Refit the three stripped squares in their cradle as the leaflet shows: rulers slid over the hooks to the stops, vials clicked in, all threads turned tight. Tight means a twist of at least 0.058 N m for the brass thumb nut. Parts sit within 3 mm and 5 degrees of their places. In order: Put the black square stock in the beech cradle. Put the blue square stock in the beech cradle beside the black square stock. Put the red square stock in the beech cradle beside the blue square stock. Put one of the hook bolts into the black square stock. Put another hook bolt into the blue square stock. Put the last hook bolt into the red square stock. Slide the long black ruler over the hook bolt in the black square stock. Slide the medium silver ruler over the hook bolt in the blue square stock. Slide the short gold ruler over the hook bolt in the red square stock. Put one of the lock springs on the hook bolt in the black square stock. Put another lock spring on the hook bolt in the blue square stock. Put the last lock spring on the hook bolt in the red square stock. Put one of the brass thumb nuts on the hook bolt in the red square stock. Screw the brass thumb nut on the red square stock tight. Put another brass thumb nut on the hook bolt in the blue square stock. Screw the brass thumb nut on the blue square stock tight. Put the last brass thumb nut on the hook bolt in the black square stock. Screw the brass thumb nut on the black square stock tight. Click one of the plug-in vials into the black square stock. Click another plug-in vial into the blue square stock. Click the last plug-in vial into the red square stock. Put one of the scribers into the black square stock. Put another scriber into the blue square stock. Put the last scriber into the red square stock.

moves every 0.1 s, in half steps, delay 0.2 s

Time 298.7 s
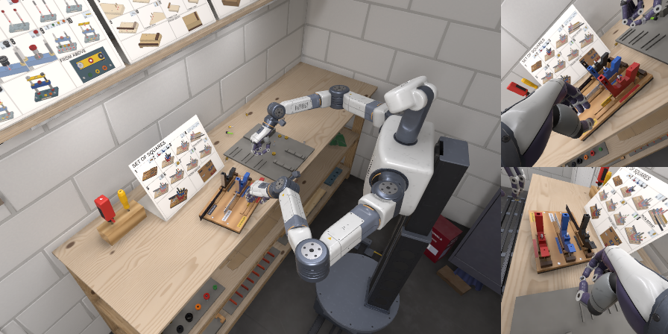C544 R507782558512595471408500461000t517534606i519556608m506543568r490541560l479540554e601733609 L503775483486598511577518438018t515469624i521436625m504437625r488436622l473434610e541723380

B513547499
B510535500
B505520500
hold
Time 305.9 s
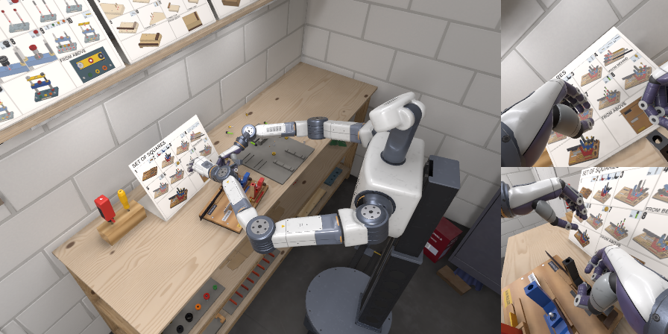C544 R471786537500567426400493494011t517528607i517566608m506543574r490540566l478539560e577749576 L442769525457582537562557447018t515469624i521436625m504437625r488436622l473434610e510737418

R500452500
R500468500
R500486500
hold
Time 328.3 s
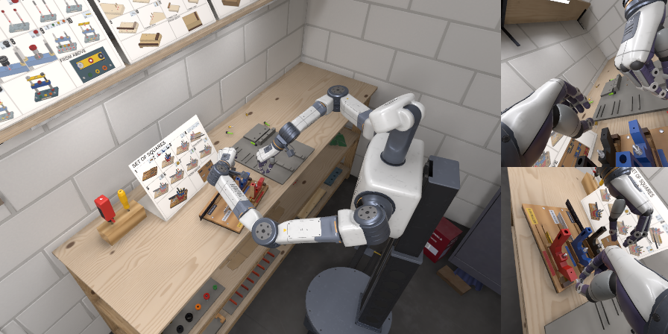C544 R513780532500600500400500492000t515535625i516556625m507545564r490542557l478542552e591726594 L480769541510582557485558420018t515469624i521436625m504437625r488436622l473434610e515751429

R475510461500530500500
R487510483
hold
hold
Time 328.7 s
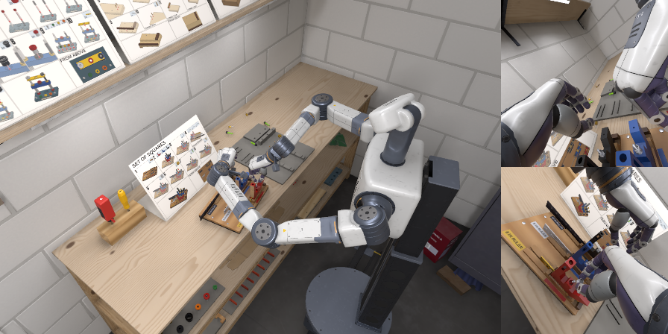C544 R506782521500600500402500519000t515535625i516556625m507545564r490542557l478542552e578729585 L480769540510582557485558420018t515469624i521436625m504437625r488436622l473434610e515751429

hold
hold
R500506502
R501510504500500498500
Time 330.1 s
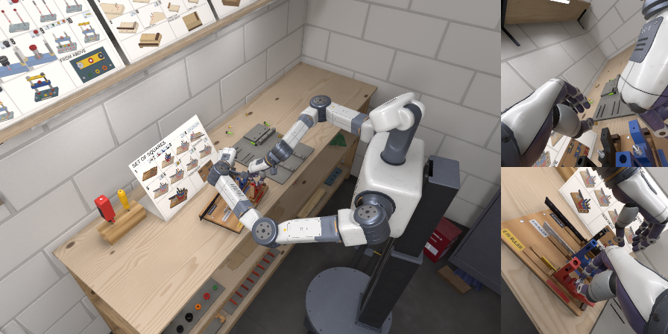C544 R505785521501600500402501519000t515535625i516556625m507545564r490542557l478542552e578729585 L480769541510582557485558420018t515469624i521436625m504437625r488436622l473434610e516750429

R500522500
R500512500
R500504500
hold
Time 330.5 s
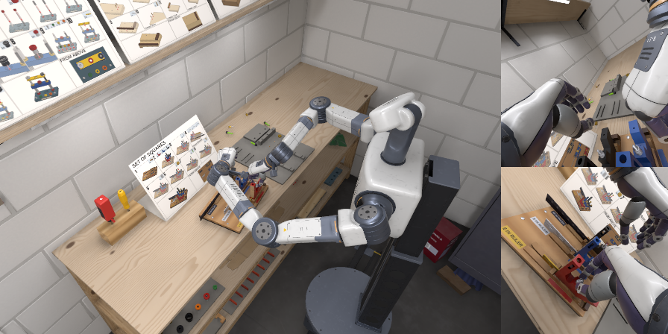C544 R505788521501600500402501519000t515535625i516556625m507545564r490542557l478542552e579731584 L480769541510582557485558420018t515469624i521436625m504437625r488436622l473434610e516750429

hold
Rt500504499i500497499
Rt500501500i500499500
Rt500498500i500502500
Rt500496500i499504500
Rt500492499i499509499m500500502r500500502l500500502
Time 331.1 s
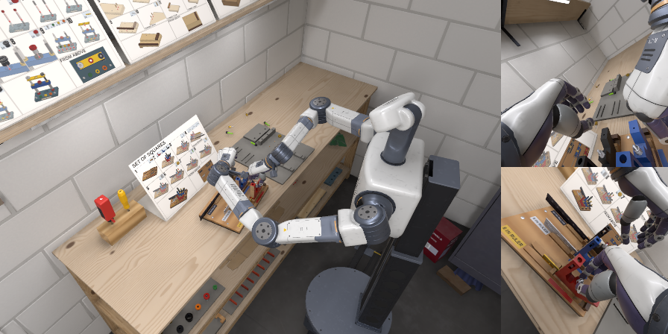C544 R506788521501600500402501519001t515534625i516557626m507545564r490542557l478542552e579731584 L480769541510582557485558420018t515469624i521436625m504437625r488436622l473434610e516750429

Rt500494500m500498504l500498504
Rt500497500m500498505r500498506l500499503
Rm500498504l501499504
R500496500m500499503r500501503l501499503
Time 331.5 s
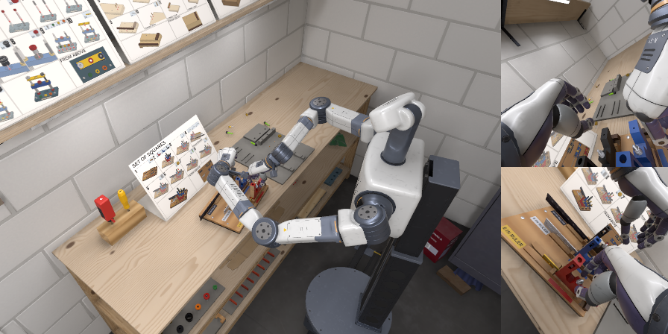C544 R506788521501600500402501519012t515527624i515565625m507543567r490542559l478540555e579731584 L480769541510582557485558420018t515469624i521436625m504437625r488436622l473434610e516750429

R500490500r500500502l501499503
R500480500m499500502r500500502
R500474500
R500476500m500501502r500500501l500500501
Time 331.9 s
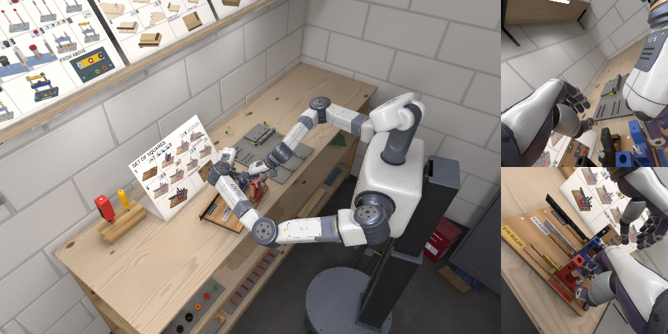C544 R506787521501600500402501519012t515527624i515567625m507542571r490541564l479539559e579731585 L480769541510582557485558420018t515469624i521436625m504437625r488436622l473434610e516750429

R500486500
hold
Rm500501501
hold
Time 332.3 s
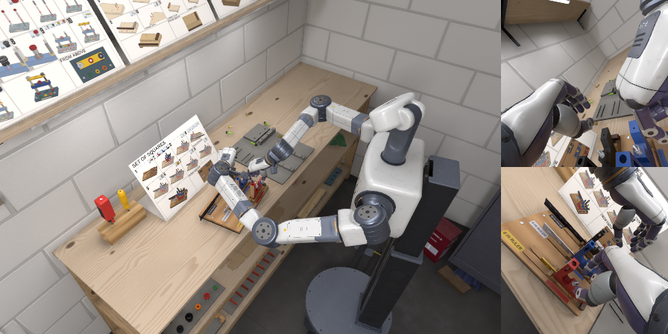C544 R506783521501600500402501519012t515527624i515567625m507542573r490541566l478539560e578729585 L480769541510582557485558420018t515469624i521436625m504437625r488436622l473434610e516750429

R502498502500502500500t500496500i500504501m500501501 L498496500
R507492518500512500500 L493478493
R515484539500524500500i500503500 L489452484
R522486565500538500500e526488523 L482426468e481458474
R531492585500550500500t500499500e534488527 L476410457
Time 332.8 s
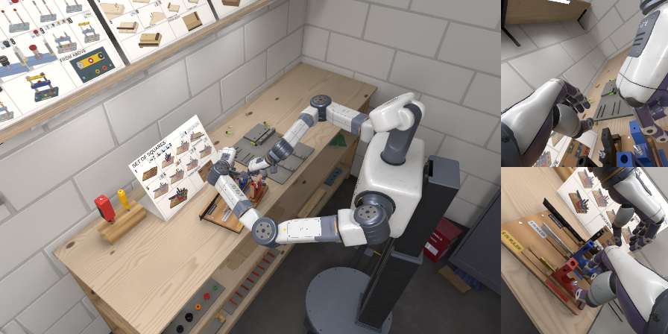C544 R506782523501600500403501524018t515524625i515570626m507543574r490541566l478539560e580729586 L479767540510582557485558420018t515469624i521436625m504437625r488436622l473434610e515749428

R535500594500556500500 L471408452
R535506596500558500500 L472418452
R535510596500558500500 L475442461
R535512596502558498500 L481466472
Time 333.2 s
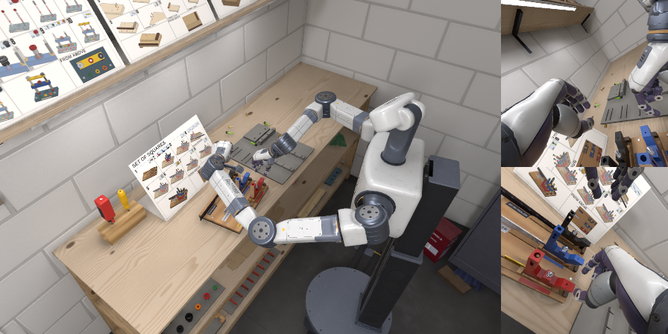C544 R512781540500600499416501554019t515523624i515571625m507544574r490541566l478539560e587728592 L474750532510582557485558420018t515469624i521436625m504437625r488436622l473434610e511740422

R535514594502558498500e533502519 L490486486
R535514596502558500500e532498516
R535516594500556500500
R535520594500556500500
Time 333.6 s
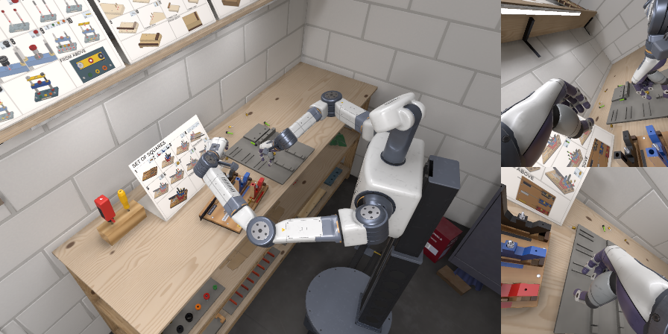C544 R519783558500600500443500582019t515523624i515571625m507544574r490541566l478539560e595729596 L471743527510582557485558420018t515469624i521436625m504437625r488436622l473434610e510737421

R535522594500556498500
R535524594502558498500
R532526588502554498500
R529530581502548500500e517508505
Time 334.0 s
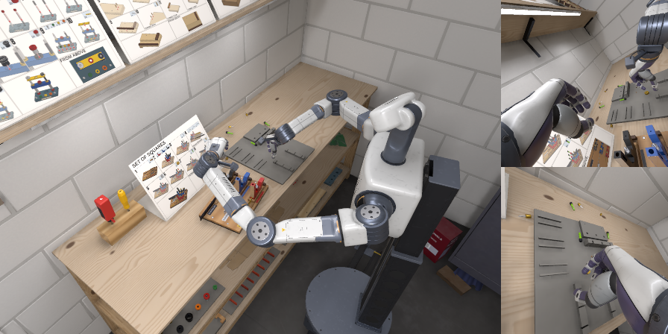C544 R526787577500600499478501597019t515523624i515571625m507544574r490541566l478539560e601731598 L471744527510582557485558420018t515469624i521436625m504437625r488436622l473434610e510737421

R521530559500536500500e513504505
R513526537500522500500
R507516518500510500500
hold
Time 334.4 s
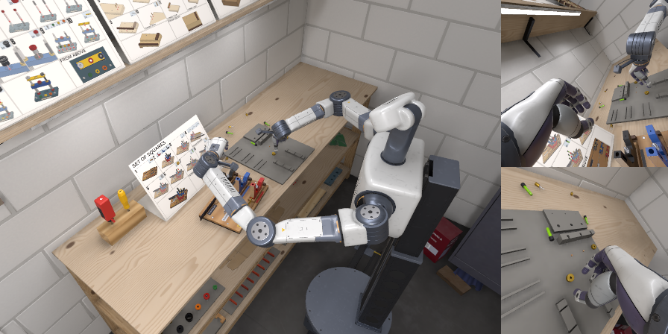C544 R531793591500600500507500600019t515523624i515571625m507544574r490541566l478539560e604732599 L471744527510582557485558420018t515469624i521436625m504437625r488436622l473434610e510737421

hold
hold
R494514501
R487526502500502500500
R485536503
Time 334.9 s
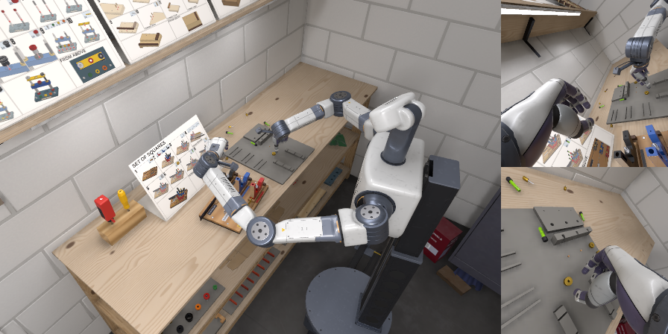C544 R531794592500600500510500600019t515523624i515571625m507544574r490541566l478539560e604733599 L471744527510582557485558420018t515469624i521436625m504437625r488436622l473434610e510737421

R487534504
R491528502
R498522502
R500518498
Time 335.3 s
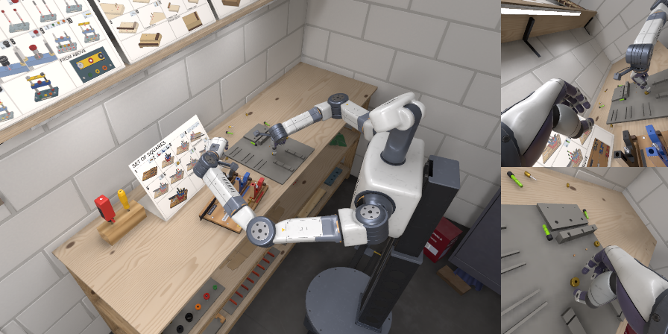C544 R529800593500600500511500599019t515523624i515571625m507544574r490541566l478539560e602736597 L471744527510582557485558420018t515469624i521436625m504437625r488436622l473434610e510737421

R500516498
hold
hold
Rt500506500i500496500
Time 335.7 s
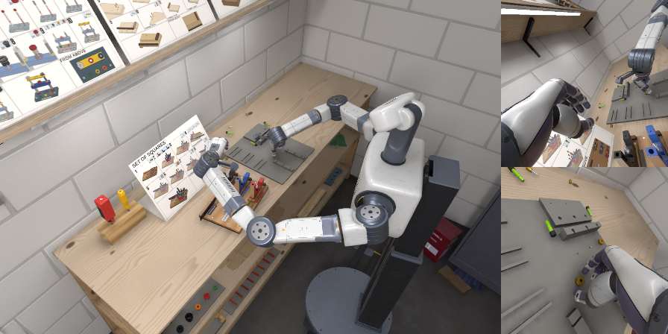C544 R529804593500600500511500599019t515523624i515571625m507544574r490541566l478539560e601737597 L471744527510582557485558420018t515469624i521436625m504437625r488436622l473434610e510737421

hold
Ri500495500
R500502502t500505500i500495500
Rt500505500i500495500
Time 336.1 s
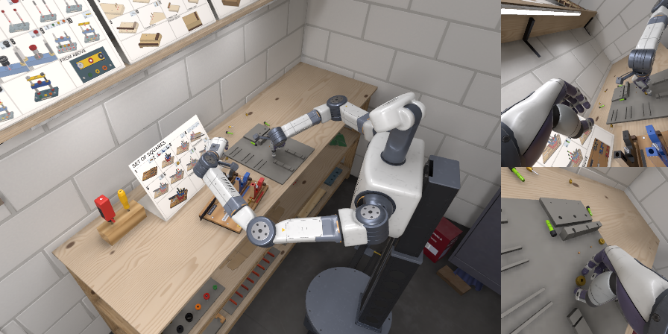C544 R529804592500600500511500599013t515527625i515568625m507543574r490541566l478539560e601737597 L471744527510582557485558420018t515469624i521436625m504437625r488436622l473434610e510737421

Rt500505500i500495500
Rt500505500i500495500
Rt500502499i500498499
Rt501506498i501494498m500500499l501500499
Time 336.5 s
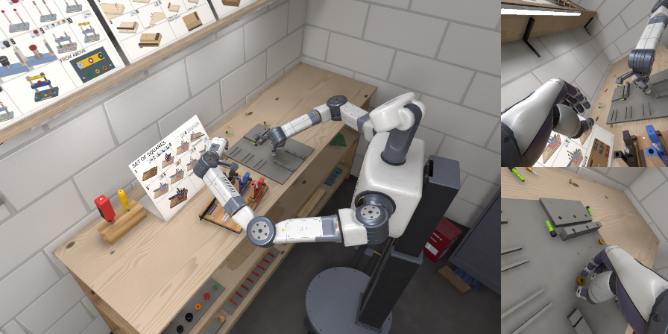C544 R529804593500600500511500599007t515531625i515563626m507544574r490541566l478539560e601737597 L471744527510582557485558420018t515469624i521436625m504437625r488436622l473434610e510737421

Rt501510497i501490497m500500497r500500497l501500497
Rt502513496i502489497
R500496500m500500497r500500497l501500497
R500486500t501512497i502489497m500500497r500500497l501501497
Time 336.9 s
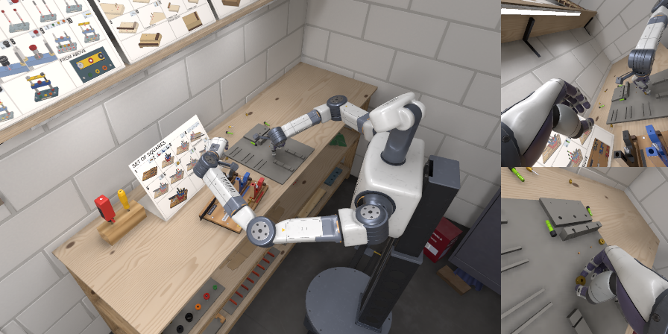C544 R529804593500600500511500599005t515532624i515562625m507544572r490541564l479539558e601737597 L471744527510582557485558420018t515469624i521436625m504437625r488436622l473434610e510737421

R500472500t500511497m500500497
R500464500m500500497r500500497l500500498
R500472500m500500497l500500498
Rm500500497r500501497l500500498
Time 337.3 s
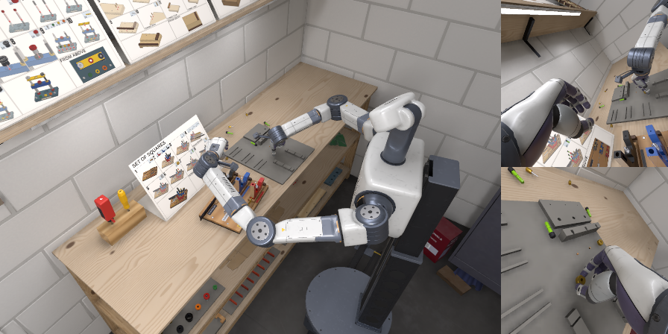C544 R529800593500600500511500599005t515533624i516562626m507544568r490541561l479540555e602736598 L471744527510582557485558420018t515469624i521436625m504437625r488436622l473434610e510737421

hold
Rm500500497r500501498l500501499
hold
R498492489502496500500
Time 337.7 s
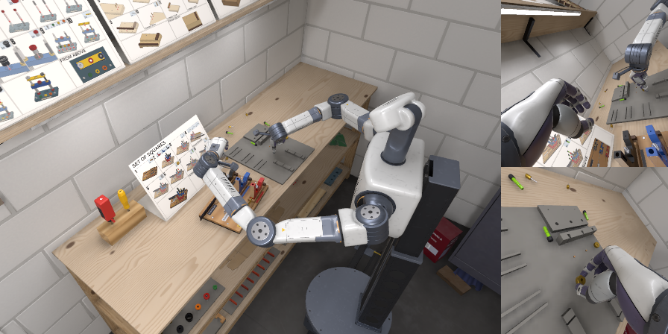C544 R529798593500600500511500599005t515533624i516562626m507544565r490541557l479540552e602735598 L471744527510582557485558420018t515469624i521436625m504437625r488436622l473434610e510737421

R493478474502488500500m500501499r500501499l500501499e494484501
R483466450500476500500
R475460428500464500500
R472464411500458500500
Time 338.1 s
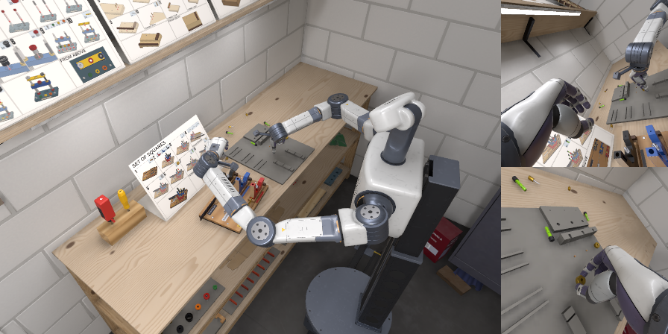C544 R528795590500600501506499600005t515533624i516562626m507545563r490542556l478541551e601733598 L471744527510582557485558420018t515469624i521436625m504437625r488436622l473434610e510737421

R469468405500454500500
R469472405498454500500e466490485
R469474405498454500500e463486483
R469476405500452500500e461488480
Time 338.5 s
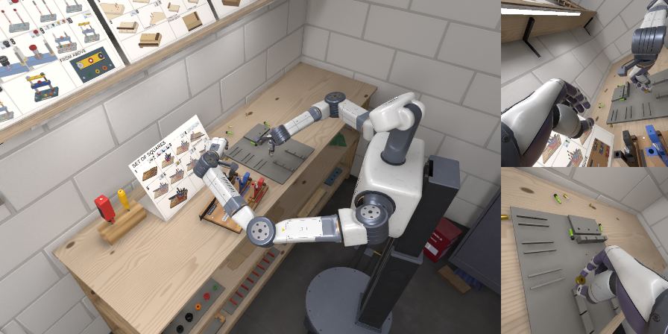C544 R522789573500600501477499597005t515533624i516562626m507545563r490542556l478542551e595732595 L471744527510582557485558420018t515469624i521436625m504437625r488436622l473434610e510737421

R470476403500452500500e459490478
R470478401500452500500e458492476
R470480401498452500500e458492474
R470484403500452500500e459494472
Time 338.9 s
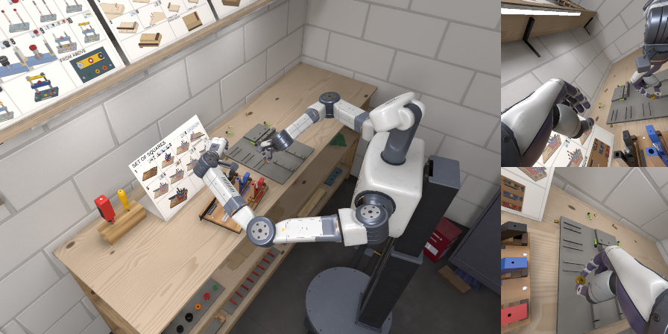C544 R516784554500600500448500585005t515533624i516562626m507545563r490542556l478542551e587729591 L471744527510582557485558420018t515469624i521436625m504437625r488436622l473434610e510737421

R467486404500452500500e459496470
R469490405500454500500e459498468
R471494409498456500500e461494468
R478502425498464500500
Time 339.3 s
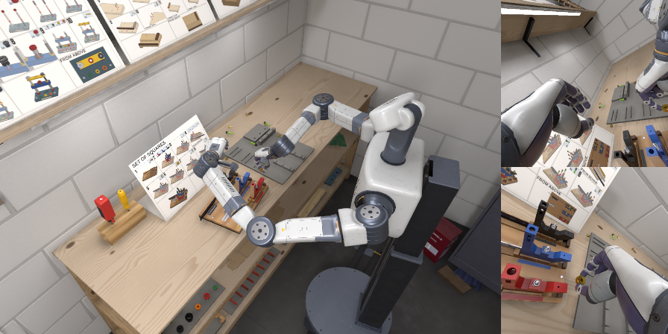C544 R510781535500600501423500564005t515533624i516562626m507545563r490542556l478542551e578728585 L471744527510582557485558420018t515469624i521436625m504437625r488436622l473434610e510737421

R483510448498474500500
R491512472500486502500
R496508489500494502500
hold
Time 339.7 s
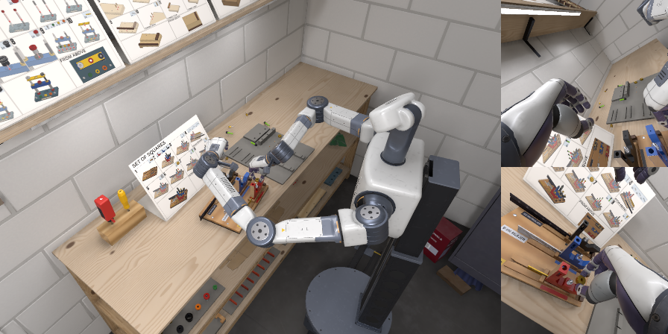C544 R506781522501600500411501546005t515533624i516562626m507545563r490542556l478542551e574729580 L471744527510582557485558420018t515469624i521436625m504437625r488436622l473434610e510737421

hold
hold
R498504500507500497500
R498508500514500492500
R498506500
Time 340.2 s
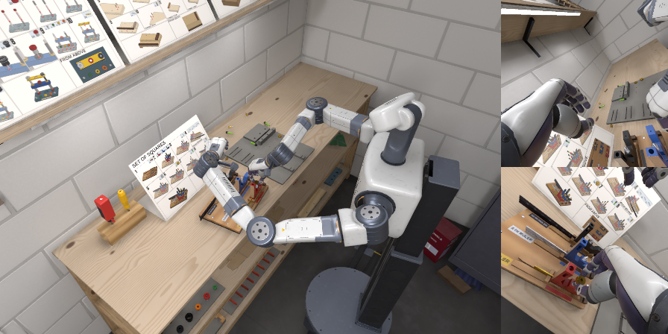C544 R506782521500600500410500544005t515533624i516562626m507545563r490542556l478542551e573729580 L471744527510582557485558420018t515469624i521436625m504437625r488436622l473434610e510737421

R498502500507500497500
hold
hold
L500500500
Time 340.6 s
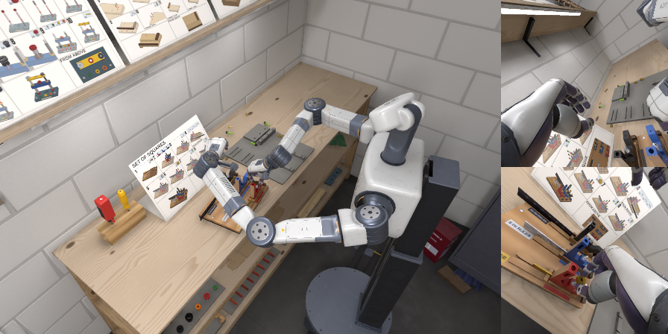C544 R505783521503600507410500544005t515533624i516562626m507545563r490542556l478542551e571728578 L471744527510582557485558420018t515469624i521436625m504437625r488436622l473434610e510737421

R502502502498500498500
R503504505496500497500
R503506505494508497500
R502506502496524499500
